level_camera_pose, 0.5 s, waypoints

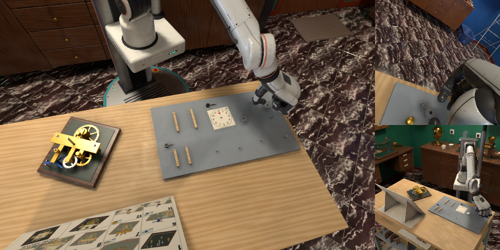R 338 625 444, 0 100 0, 100 0 -6, 19, tips 24 38 155, 24 95 157, 9 62 105, -14 58 94, -30 55 84. Base. Camera 661, 4 87 49, 100 -5 0
R585656361500600500600500494019t500500500i500500500m500500500r500500500l500500500 B500500500

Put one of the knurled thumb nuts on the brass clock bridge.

R585663362t499500500
